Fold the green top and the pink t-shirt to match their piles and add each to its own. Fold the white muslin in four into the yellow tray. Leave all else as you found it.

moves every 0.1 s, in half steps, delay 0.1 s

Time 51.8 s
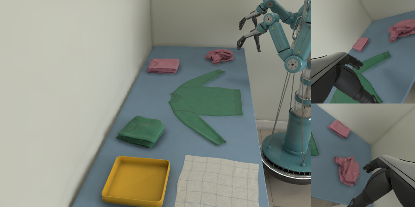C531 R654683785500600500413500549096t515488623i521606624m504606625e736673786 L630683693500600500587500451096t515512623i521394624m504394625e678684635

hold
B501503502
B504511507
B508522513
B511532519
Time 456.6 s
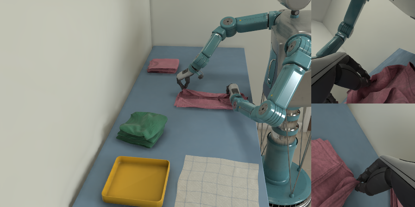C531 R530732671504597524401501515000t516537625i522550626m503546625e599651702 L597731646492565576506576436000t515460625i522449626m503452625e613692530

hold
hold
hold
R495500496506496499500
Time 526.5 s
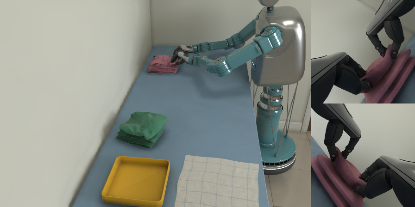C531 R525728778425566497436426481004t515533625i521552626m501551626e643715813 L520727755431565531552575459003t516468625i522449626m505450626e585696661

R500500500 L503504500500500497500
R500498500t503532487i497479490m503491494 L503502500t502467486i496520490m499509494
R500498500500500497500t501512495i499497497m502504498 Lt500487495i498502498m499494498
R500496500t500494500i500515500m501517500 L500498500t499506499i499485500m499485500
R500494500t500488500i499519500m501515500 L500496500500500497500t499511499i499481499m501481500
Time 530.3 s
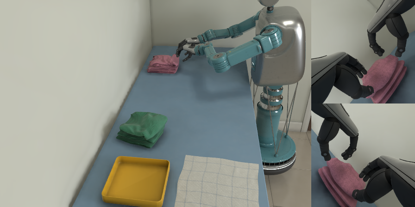C531 R538715776445584493418445485035t515522624i521572626m504572625e641699830 L534715751452583527571555456034t515477625i521428626m504428626e580684654

R496484499 L496484502
R498494499500500497500
L500500500
hold
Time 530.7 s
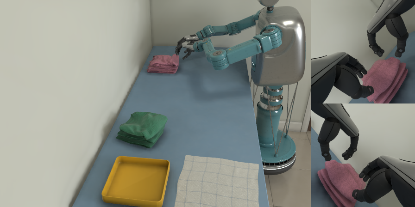C531 R538713776449585492416448485035t515522624i521572626m504572625e639696830 L533713752455585526572552455034t515478625i521428626m504428626e579682654

hold
R496498502t500494500i500506500m500506500 L494498501500500497500t500505500i500496500m500496500
R489494504500500497500t500489500i500511500m500511500 L490494500499500494500t500510500i500491500m500490500
R483492505499500494500t500484500i500516500m500516500 L484490500499500494500t500515500i500486500m500485500
R482490506499500492500t500482500i500517500m500517500 L482490501499500494500t500517500i500483500m500483500
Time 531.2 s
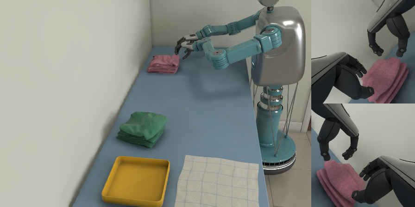C531 R536712777450586492415450485055t515512624i521582626m504582626e637694830 L531712752457587526574550455052t515486625i521420626m504419626e579680655

R478490508498500490500t500482500i500518500m500518500 L476492501499500492500t500518500i500482500m500482500
R475488508498500490500t500486500i500513500m500515500 L475490503498500490500t501516499i500487500m500484499
R472490509498500490500t500491499i500509499 L472488503497500487500t501511499
R472490509497500487500 L470490502497500487500i500495499
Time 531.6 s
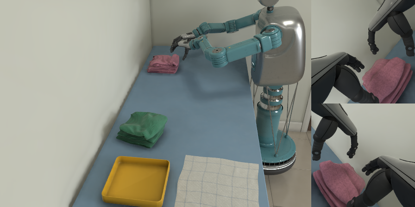C531 R532710778456589491412455486092t515494625i521600626m504600626e632690829 L527710752462589525577545454088t515505625i521402626m504401625e578677657

R471494507498500486500t500498500i500501500 L469494503497500487500i500497500m500498500
R471496507498500486500 L471498505497500487500e493478518
R472500506497500487500 L473500504497500487500e493476518
R474502507497500487500 L473504504498500486500
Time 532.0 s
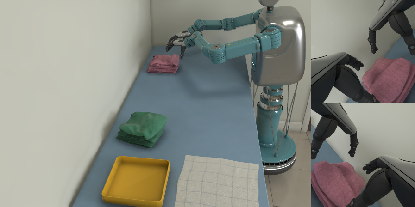C531 R526709780466593489407465487096t515491624i521602625m504602626e627685826 L521710753472593523581536453096t515508624i521398625m504397625e576672660

R473508504497500487500 L472508506498500486500
R473510504497500487500e474478479 L472510506497500487500
R473514504497500487500 L473512504497500487500
R475514506497500487500 L476516504497500487500
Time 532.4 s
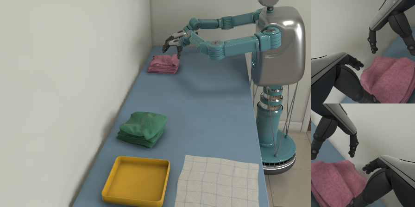C531 R521711781474596487405472487096t515491624i521602625m504602626e621681821 L516711754480596521584528453096t515508624i521398625m504397625e576670665

R478518505498500486500 L479518504497500487500
R482520503498500486500 L482520503497500487500
R486522502497500487500 L486520502497500487500
R490524502498502490500 L490524502499500489500
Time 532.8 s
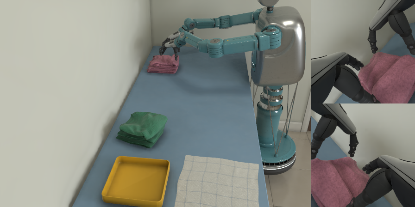C531 R517715781484598486403482487096t515491624i521602625m504602626e617679814 L512715754489598519586519452096t515508624i521398625m504397625e576670671

R493526502 L493528502
R496530502 L496532499
R498532499 L497530500
R498530499 L497528500
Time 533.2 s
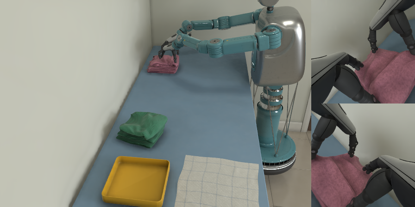C531 R516721782487598485402485488096t515491624i521602625m504602626e616680812 L511721754493598519587515452096t515508624i521398625m504397625e577673674

R499526502 L500526500
R499522502 L500522500
R500518500 L500518500
R500514500 L500516500
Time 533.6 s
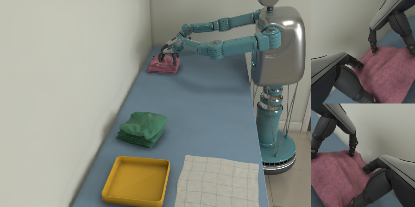C531 R516726782486598485402485488096t515491624i521602625m504602626e616682811 L511726755493598519587515452096t516508624i521398625m504397625e578675675

R500508500 Lt499500500
Rm500500499
hold
hold
R500490500t500507500i500497500m500495500 L498492499t499493500i500503500m500506500e498490496
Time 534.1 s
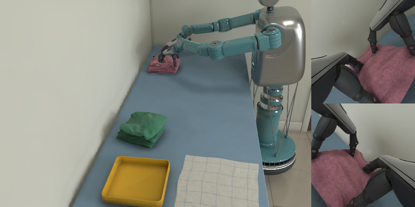C531 R516727782487598485402485488096t515491624i521602625m504603625e616683810 L511727755493598519587515452095t516508624i521398625m504397625e578676675

R500476500500500503500t500512500i500491500m500489500 L498478499500500503500t499488500i500509500m500512500e495484491
R500460503501500506500t500512500i500489499m500487500 L500460500501500506500t500487500i500511499m500513500e494480485
R503448503501500506500t500511500i500490500m500487501 L504450498502500507500t500488500i500510499m500512500e494478479
R507440501501500508500t500513500i500489500m500487501 L507440495502500510500t500487500i500510500m500512500
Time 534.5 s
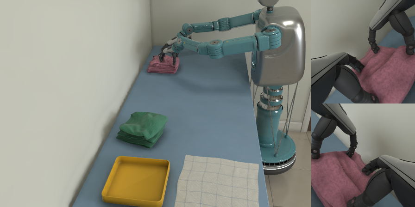C531 R516720782484598486402482488071t515504624i521590625m504589625e617680813 L511720754490598520586518452069t515495624i521410625m504411625e577672672

R514440498503500513500t500512500i500488500m500489500 L513442490503500513500t500493500i500512500m500511500
R522446498503500515500t500513499i500492499m500497499 L520444485503500515500t500495500i500506500m500505500
R531448497503500515500t500499500i500500499m500498500e525494546 L528448479502500514500t500497500i500505500m500504500
R538454495503500513500t500501500i500498500m500498500 L533452475503500513500t500494500i500503500
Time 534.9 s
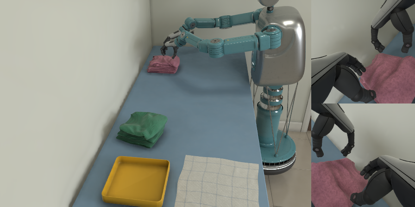C531 R519709782475596487404474488048t515517624i521579625m504581625e621679821 L514710752482596521584526453052t515487624i521420625m504420625e576668663

R541458494501498511500t500509499i500492500m500495500 L535458472503500513500t501482498i500512499m500506499
R542466493501498511500t500501500i500498501m500498500 L537464470501500511500t500501500i500501500m500501500
R541470494502500510500t500505500i500496500m500497500 L537470470502500510500t500504500
R537476496501500508500t500495500i500502500m500501500 L533478475502500507500e506490461
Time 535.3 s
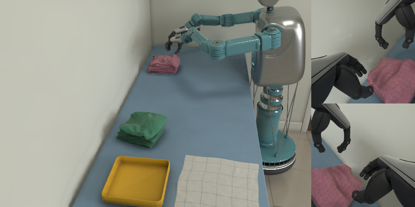C531 R528700781466593489407465487043t515519624i521576626m504577625e627679829 L522700745472593523581536454042t515481624i521424625m504423625e576667652

R528484497501500506500 L525486482501500506500t500503500
R515492497t500496500i500502500 L513492490
R504498498
hold
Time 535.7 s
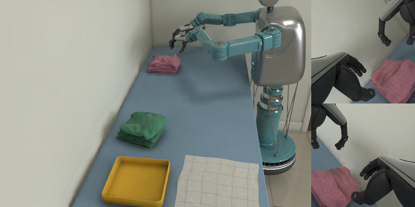C531 R532698780464593489408462487047t515516624i521577625m504578625e629680831 L525698743470592523580538454047t515484624i521422625m504423625e577666649

hold
hold
B500501500
B500505501
B499510501
